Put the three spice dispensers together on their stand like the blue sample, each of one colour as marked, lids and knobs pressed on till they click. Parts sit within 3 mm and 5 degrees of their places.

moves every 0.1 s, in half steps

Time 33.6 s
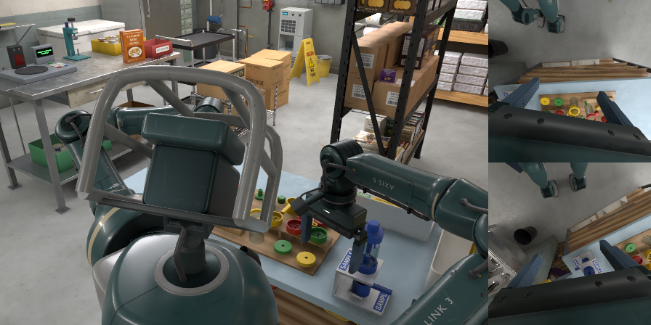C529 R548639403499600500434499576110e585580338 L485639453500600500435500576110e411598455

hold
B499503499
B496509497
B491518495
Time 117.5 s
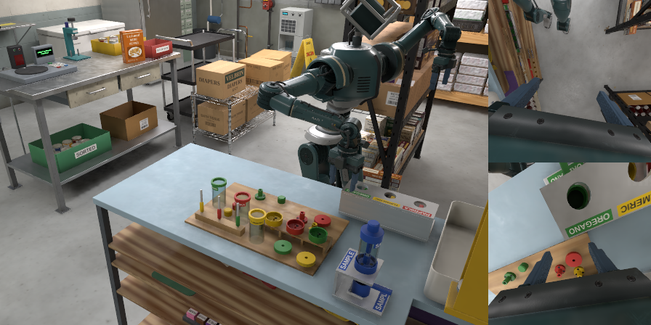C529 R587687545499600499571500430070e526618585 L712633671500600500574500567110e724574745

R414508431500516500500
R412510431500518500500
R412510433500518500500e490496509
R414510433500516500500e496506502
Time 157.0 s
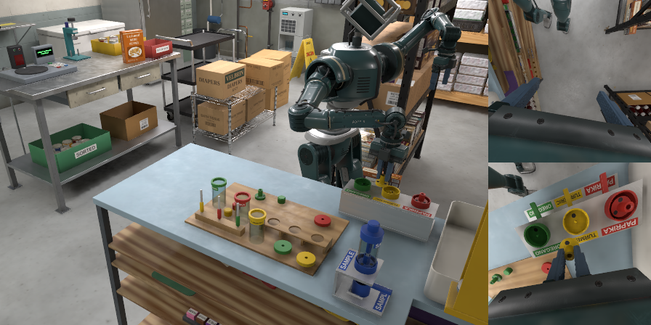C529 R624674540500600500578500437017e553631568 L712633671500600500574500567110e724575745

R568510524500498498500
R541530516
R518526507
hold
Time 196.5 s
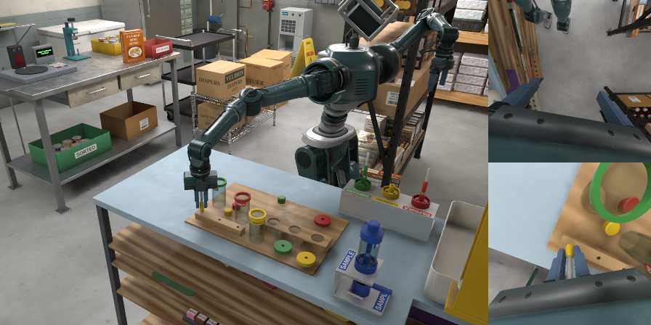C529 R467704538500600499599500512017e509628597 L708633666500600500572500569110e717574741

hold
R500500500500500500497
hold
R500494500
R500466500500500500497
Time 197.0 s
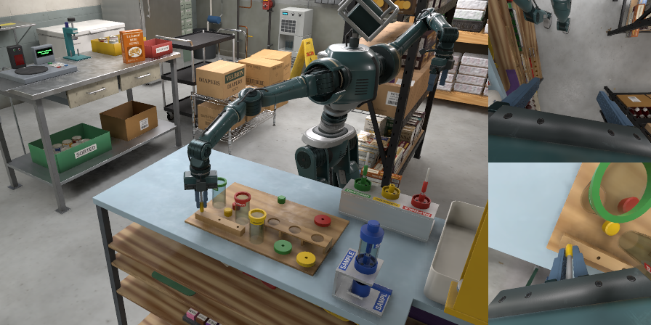C529 R467703538500600499599500512013e509628598 L708633666500600500572500569110e717574741

R504434502
R522416503
R544410503
R568418502
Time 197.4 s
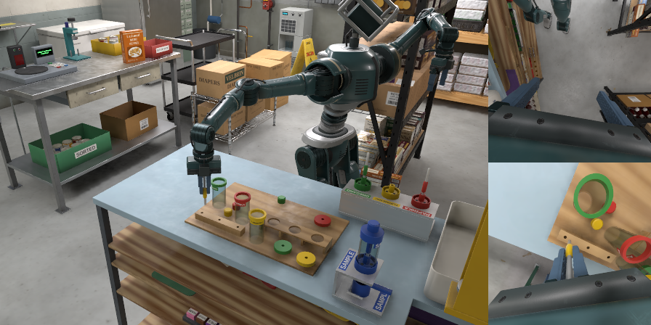C529 R472686539500600499599500512013e505619605 L708633666500600500572500569110e717574741

R584430503
R596444502
R602456504
R606466504e497490516
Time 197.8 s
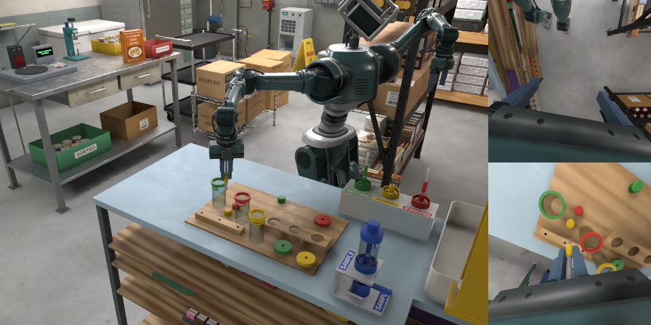C529 R491673539499600498599501512013e503613613 L708633666500600500572500569110e717574741

R608476504e498496508
R613486505
R614490503
R614492503
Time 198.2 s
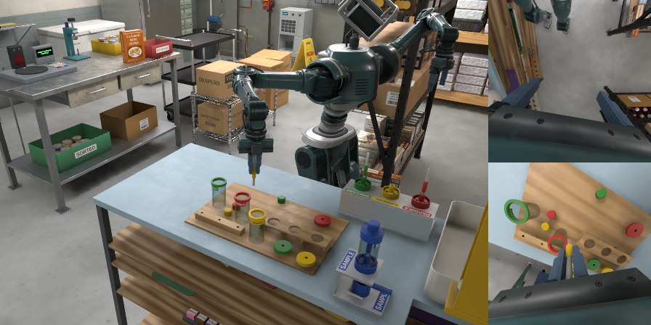C529 R512670540499600499599501512013e503612614 L708633666500600500572500569110e717574741

R612494503e506504472
R612494503e508508465
R612492503e511508457
R612492503
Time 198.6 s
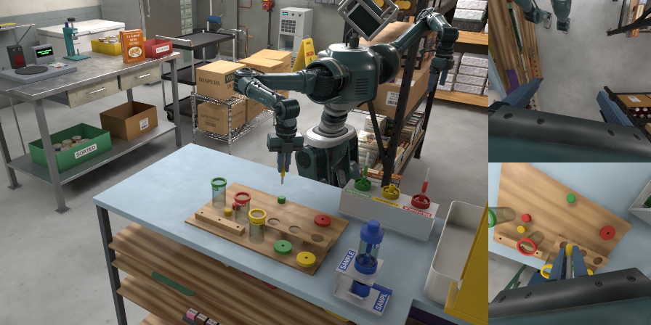C529 R536668540500600499599500512013e505612607 L708633666500600500572500569110e717574741

R612492503
R612494503502502500500
R610492503
R610492503
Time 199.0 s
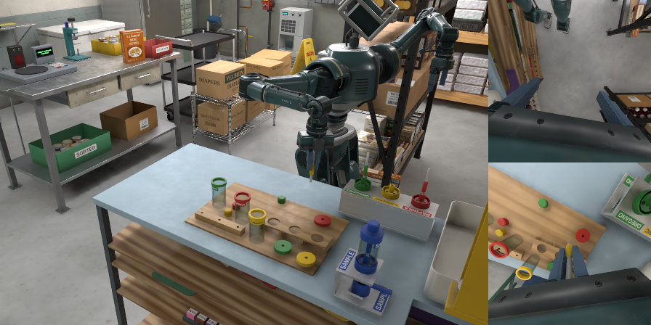C529 R564666541500600500599500511013e511613593 L708633666500600500572500569110e717574741

R610492503
R612492503
R610492501
R610492501
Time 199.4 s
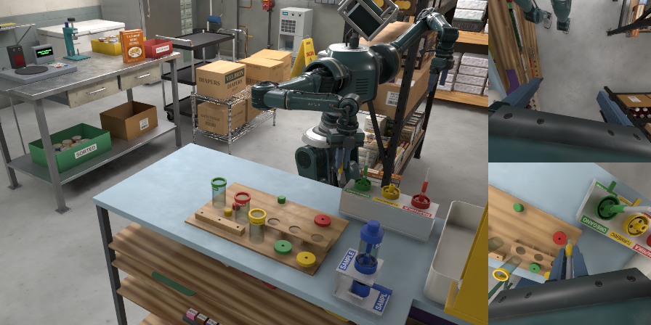C529 R588664542500600500599500512013e523617577 L708633666500600500572500569110e717574741

R610492501
R612492503498500498500
R612492503
R610494503e597506446
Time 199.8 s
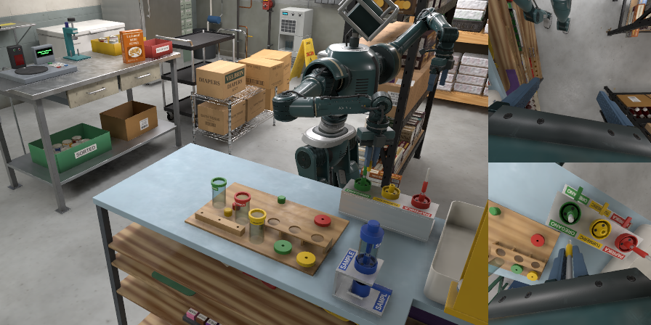C529 R612663542500600500599500511013e541621562 L708633666500600500572500569110e717574741

R604500502
R584514501
R558528503
R528522502
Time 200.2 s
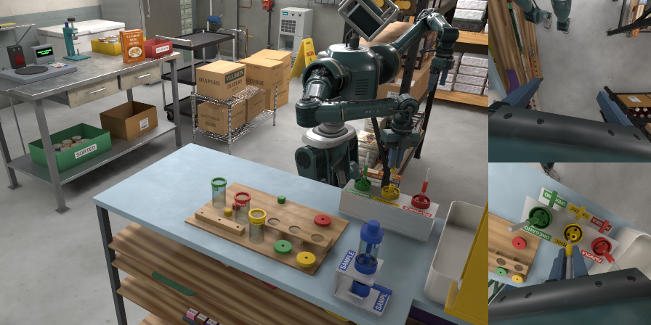C529 R631666543500600500599500511013e558622555 L708633666500600500572500569110e717575741

R508508500
hold
hold
R500510500502500498500
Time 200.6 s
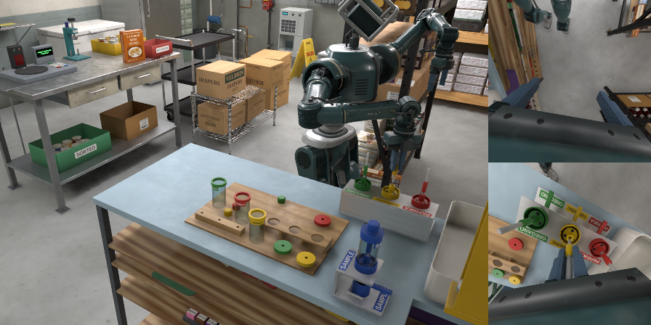C529 R632667543501600500599499511013e559623555 L708633666500600500572500569110e717575741

R502518502
R502520500
R502518500
R500520500
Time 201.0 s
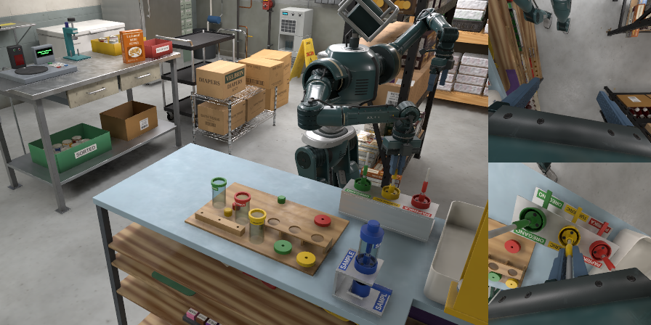C529 R632671543501600500599499511013e558624555 L708633666500600500572500569110e717575741

R500520500
R500522500
R500522500
R500514500
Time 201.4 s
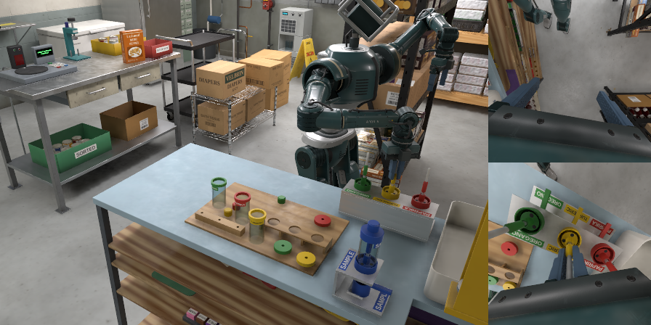C529 R632675543501600500599499511013e558625556 L708633666500600500572500569110e717575741

hold
hold
R500504500502500500512
hold
hold
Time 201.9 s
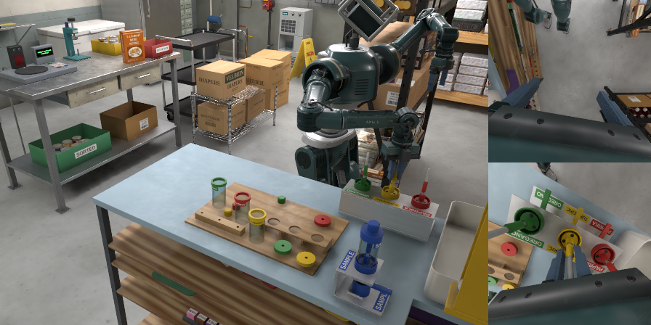C529 R632676543501600501599499511024e558626556 L708633666500600500572500569110e717575741

hold
R500494500
R500466498
R500434498
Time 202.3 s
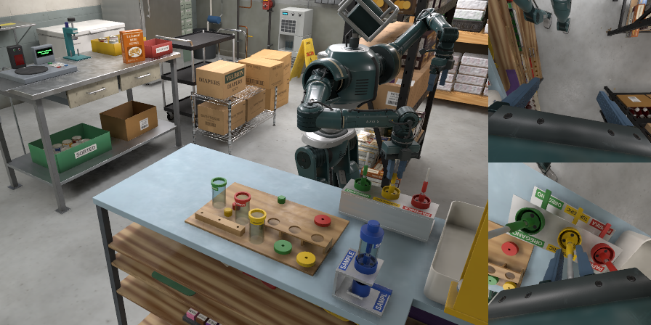C529 R632673543501600501599499511025e558625555 L708633666500600500572500569110e717575741

R500410500
R492402500500498502540
R462418504500488502540e476468503
R428444508500478500538
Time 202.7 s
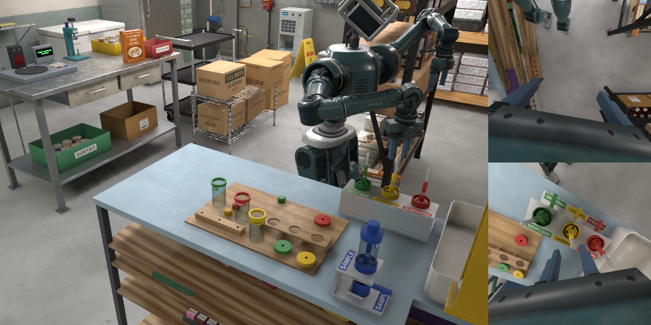C529 R629654543501600501599499515039e558619555 L708633666500600500572500569110e717574741

R402476510500472500500
R393498512500468502500
R393510512500466502500
R395512512500466502500
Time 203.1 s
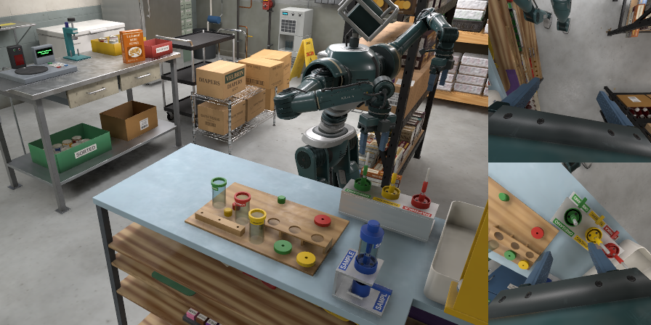C529 R610651545501600501594499534068e538618564 L708633666500600500572500569110e717574741

R393514512500466502500
R393514512502466500500
R393514512502466500500
R393514512500466502500e431496586
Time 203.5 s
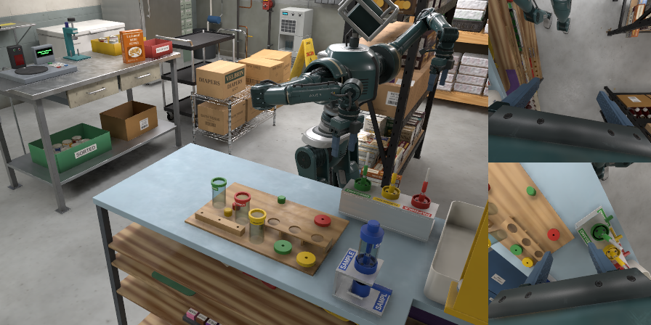C529 R587654548501600501582499557068e519616581 L708633666500600500572500569110e717574741

R393516512500466502500
R394518510500466502500
R394522510500466502500
R395522512500466500500
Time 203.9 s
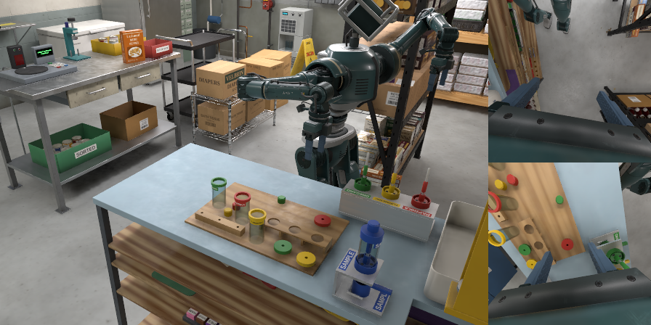C529 R560659551500600500563500578068e507615601 L708633666500600500572500569110e717574741

R395522512500466500500e473502586
R394524510500466502500e479506579
R396524510500466502500e486508569
R396524510500466500500
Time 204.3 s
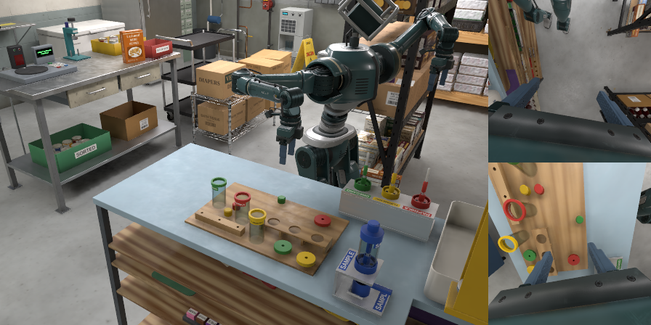C529 R537664553500600500542500591068e502616618 L708633666500600500572500569110e717574741

R396524510500466500500
R394524510500466502500
R394524510500466502500
R396526510500466500500e500510530
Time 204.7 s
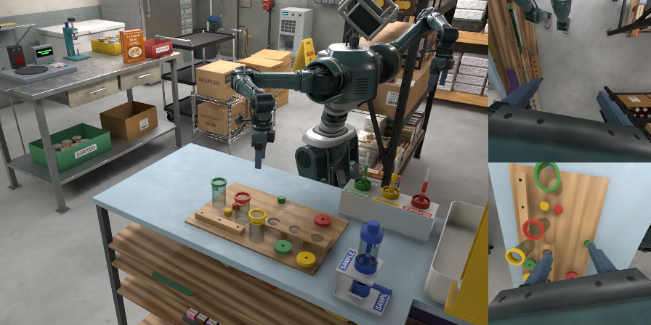C529 R518669555500600500521500598068e501616629 L708633666500600500572500569110e717574741

R397528512500466500500e499516524
R396528510498466500500
R398532510498466500500
R404538510500468500500
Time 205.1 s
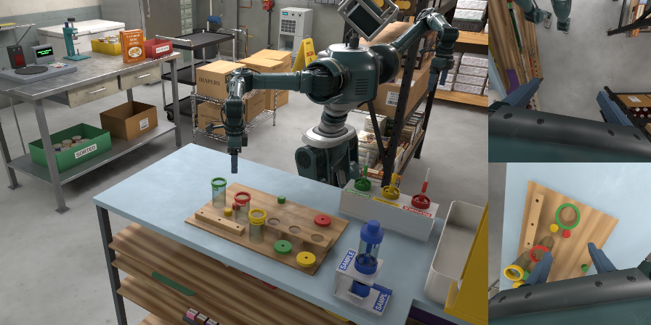C529 R492676558500600499493501600068e501619633 L708633666500600500572500569110e717574741

R428542506500476502500
R452542503500484502500
R476526501
hold
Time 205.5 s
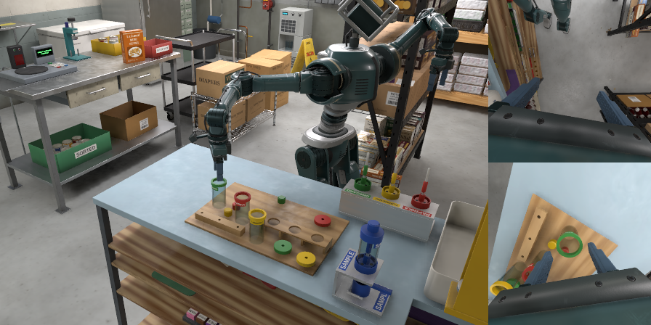C529 R480684559500600499481501598068e501621631 L708633666500600500572500569110e717574741

hold
hold
R504516500
R506532500
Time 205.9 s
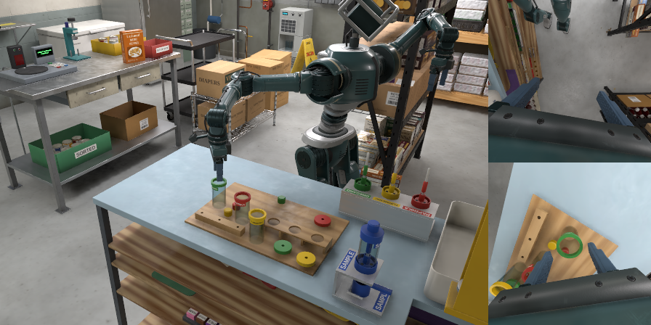C529 R481685560500600499481501598068e501622631 L708633666500600500572500569110e717574741

R506538500
R504538498
R500538500e502522498
R500536500
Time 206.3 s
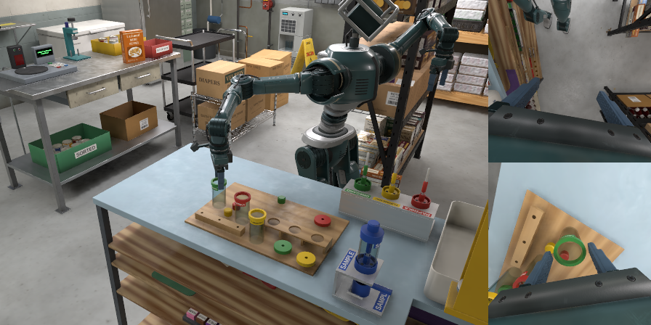C529 R481693559500600499481501598068e502625630 L708633666500600500572500569110e717574741

R500526500
R500514500498500500497
hold
R500500500500500500497
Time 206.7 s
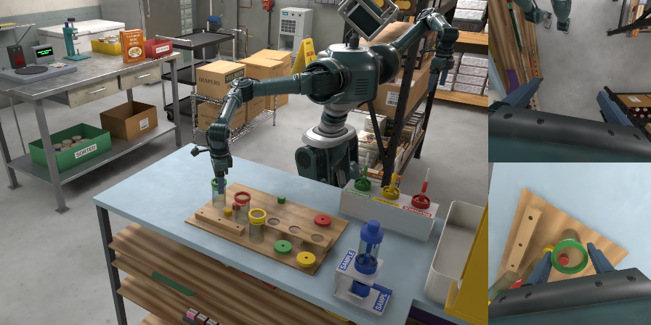C529 R482697560500600499481501598065e502627630 L708633666500600500572500569110e717574741

hold
R500500500500500500497
hold
R500500500500500500497
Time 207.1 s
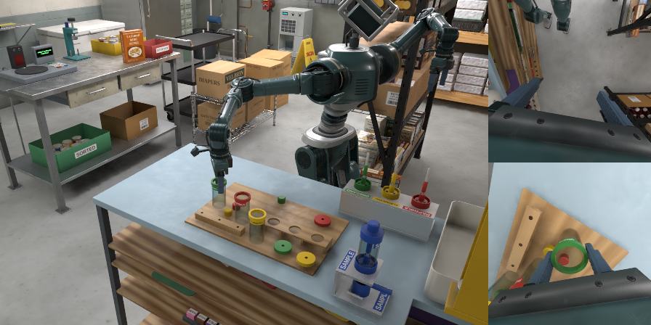C529 R482697559500600499481501598059e502627630 L708633666500600500572500569110e717574741

hold
R500500500500500500497
hold
R500494500
R510470499500506500500
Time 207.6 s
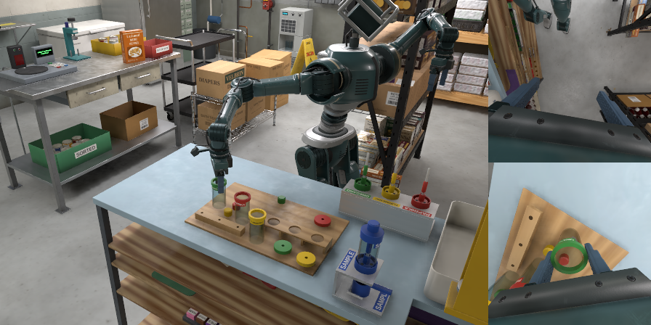C529 R482697559500600499481501598057e502627630 L708633666500600500572500569110e717574741

R524442501500514500500
R550430501500530500500
R574430500500544500500
R588440499502552500500
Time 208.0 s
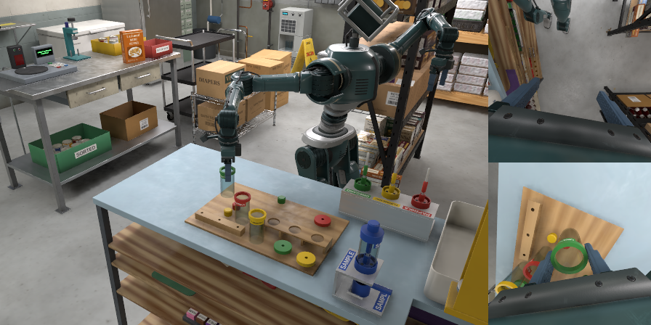C529 R492683559499600498502502600057e501621634 L708633666500600500572500569110e717574741

R594446498502556500500e500490500
R596450496500558500500e498492496
R596450496500558498500e497490488
R598450498500558498500e497490478
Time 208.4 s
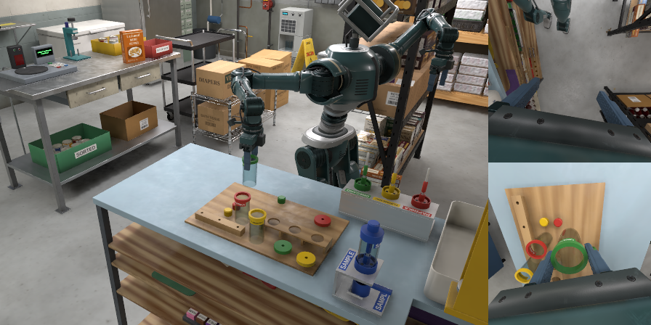C529 R512672559499600499543501591057e501619633 L708633666500600500572500569110e717575741

R598450498500560500500
R598452498500560500500
R596452498500558498500
R596452498500558498500
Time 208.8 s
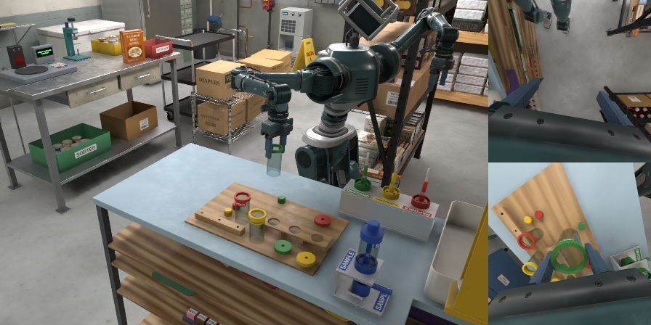C529 R531662558499600500573501568057e501615625 L708633666500600500572500569110e717574741

R598454498500560500500e508470439
R600456496500562500500e512466433
R602458496500562498500
R600460498500562498500e523480420
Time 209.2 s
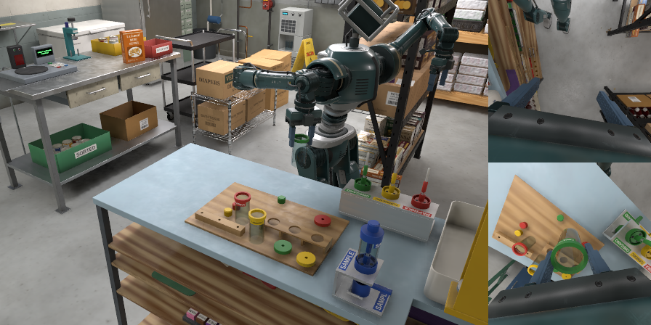C529 R552652558499600500595501530057e504610610 L708633666500600500572500569110e717574741

R600462498500562498500e531478416
R600462498500564494500
R598460498497564490500
R594458498499562488500
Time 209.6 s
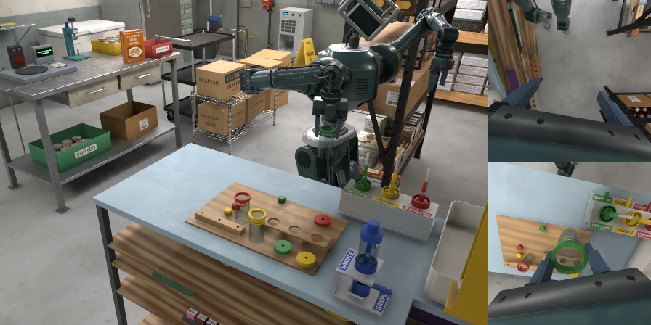C529 R574644557501600500599499484057e512608592 L708633666500600500572500569110e717574741

R592458499501562484500
R592460497503562482500
R594464496505562484500
R594484494508560492500
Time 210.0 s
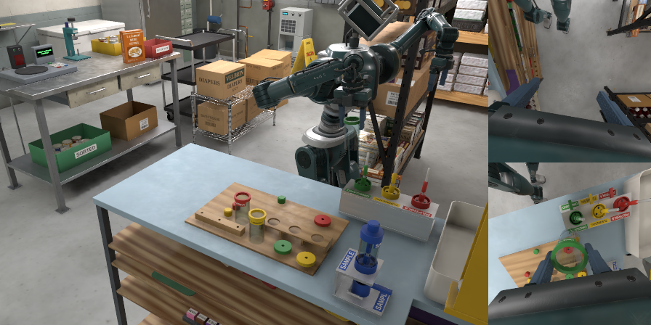C529 R596634557513599499578489438057e526615574 L708633666500600500572500569110e717574741

R588508495508552500500e594534424
R560532496504532508500
R528548500503512514500
R512556501501504516500
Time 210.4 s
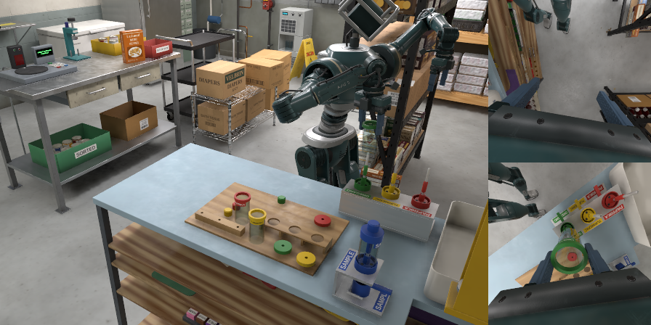C529 R610640556508600500560495420057e540621563 L708633666500600500572500569110e717574741

R510560499501502514500e512510493
R508578500500500508500e494504504
R502592502e475504516
R498588502
